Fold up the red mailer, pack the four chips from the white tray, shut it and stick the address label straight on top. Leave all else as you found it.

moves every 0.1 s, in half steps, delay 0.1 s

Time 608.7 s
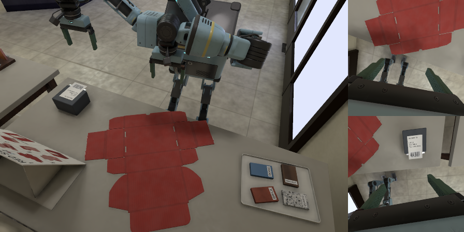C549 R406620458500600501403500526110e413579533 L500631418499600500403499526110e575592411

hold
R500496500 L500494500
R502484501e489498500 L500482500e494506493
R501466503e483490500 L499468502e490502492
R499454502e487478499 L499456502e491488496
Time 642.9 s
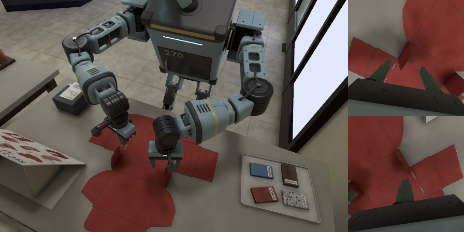C549 R458671367500600500423500563000e414608429 L500671342500600500400500497080e570608371

R525512557500536500500e478498519 L497492525500462500500
R527510558500536500500e481502516 L497500529502462501500
R526512560501538498500e483506515 L499504530502462501500
R524512559501538498500 L500510528500462500500
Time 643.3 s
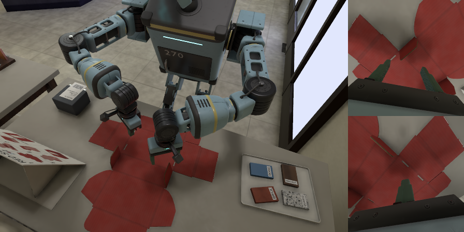C549 R463673380500600500443500582000e409608432 L499669347499600500405499469080e572607371

R527510558500536500500 L499512525500462500500
R527510558500536500500 L498518523501462498500
R526510560501538498500 L499522519500462500500
R524510559501538498500 L499526514500462500500
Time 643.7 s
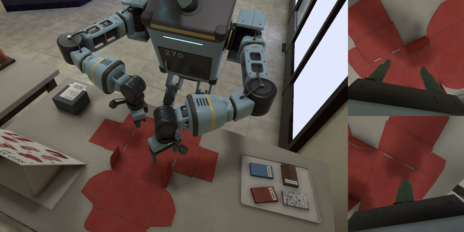C549 R469675393500600499467501595000e406609435 L499672352500600500418500443080e573608371

R524510559502538501500 L499528508500462500500
R527510558500536500500 L499528504500462500500
R527512558500536500500e500508500 L499530502500462500500
R527512558500538500500 L499530502500462500500
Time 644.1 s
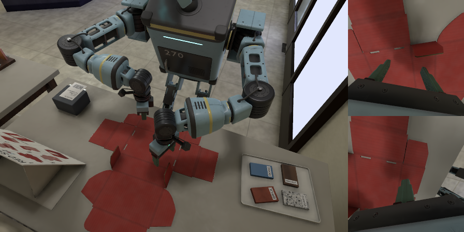C549 R474677405500600500495500600000e405612437 L499678354500600500437500422080e573611371

R528512556500538500500 L499530502500464500500
R530522550501536498500 L500528500500464500500
R532532545501536498500 L499528502500464500500
R534542535500538500500 L499518502500478500500
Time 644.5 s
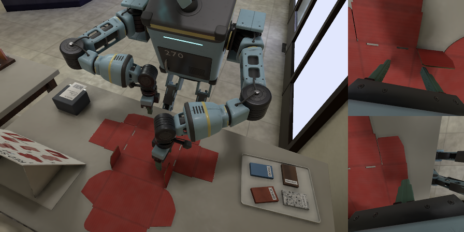C549 R480681417500600500522500598000e406615436 L499685354500600500461500408080e572615372

R533542526500534500500
R522528515500522500500
L500500500500500500500
hold
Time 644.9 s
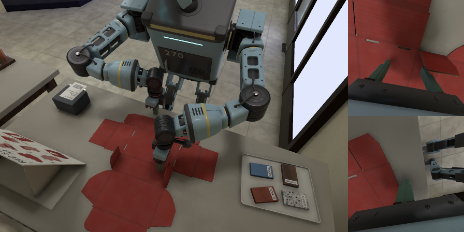C549 R486688422500600500541500591000e411623434 L499686354500600500467500406080e572616372

hold
hold
R499510497 L501510498
R500520496 L501518496
R499522497 L501520498e497504501
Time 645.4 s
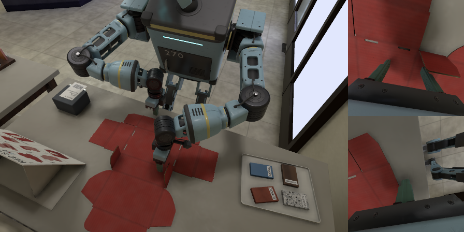C549 R486689421500600500541500591000e411624434 L499687354500600500467500406080e572617372

R499514497 L498518499e493502502
R497508490 L498518499
R494506483 L500522500
R491506473
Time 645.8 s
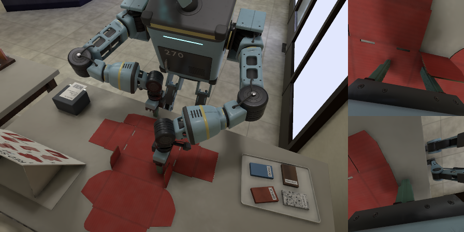C549 R486691421500600501541499591000e411625434 L499690354500600499467499406080e571617372

R489506472
R491506479
hold
hold
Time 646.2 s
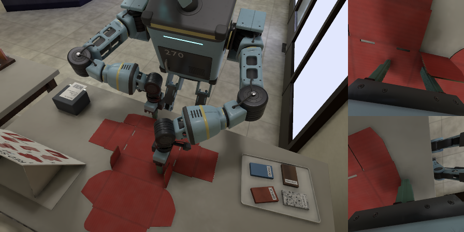C549 R485691418500600501541499591000e411625435 L499690354500600499467499406080e571617372

R494506487
R493506484
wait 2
R494506487
R494504489
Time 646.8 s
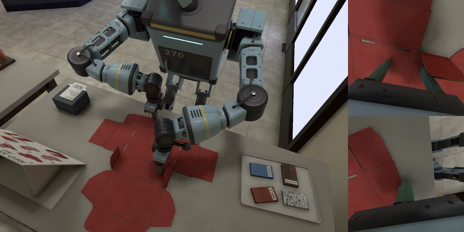C549 R485691418501600501540499591000e411625435 L499690354500600499467499406080e571617372

R494498489
R494492489498502499500
R496482488494500489500 L501524503
R498474489489500479500
R496468483487502472500e452486546
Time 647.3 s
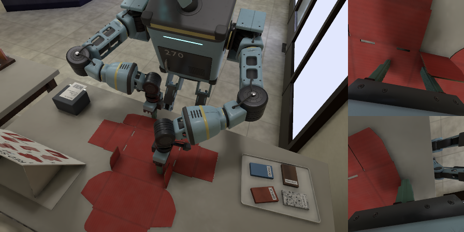C549 R484689417504600500541498591000e409624436 L498690353500600499468499405080e570617372

R495466481487500472500
R493464474487494473500
R492466471486488475500
R490468466486484482500
